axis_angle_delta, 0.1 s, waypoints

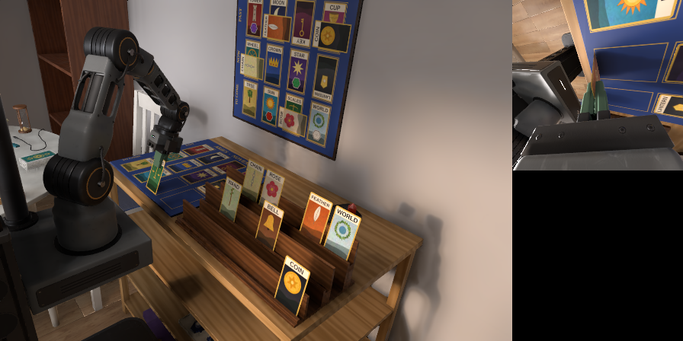R 363 194 102, -36 0 -93, 93 0 -36, 0. Base. Camera -162 -832 635, 62 65 -44, 75 -66 6

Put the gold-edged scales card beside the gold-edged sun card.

position: 0.4 -0.1 -0.2; rotation: 0.13 0.99 -0.08 3.1; gripper: 4.0
base: 0.0 0.0 0.0
